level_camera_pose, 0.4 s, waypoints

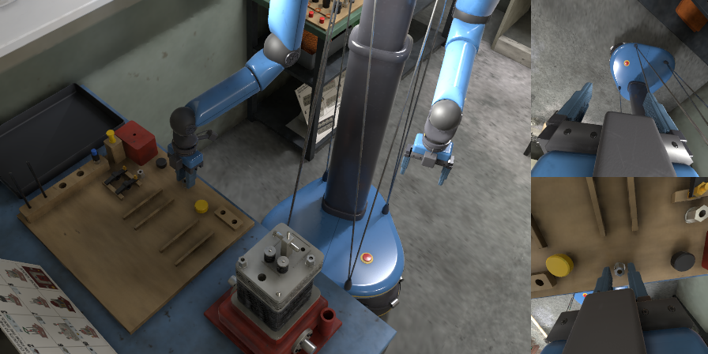R -206 1236 984, -7 99 -7, -74 0 67, 30. L 454 1148 945, 0 100 0, -94 0 35, 94. Base. Camera 2040, 2 78 63, 100 -2 0
R448809496493599493426500567030 L613787486500600500406500535094 B500500500

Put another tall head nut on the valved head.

R448809496493599493426500567010
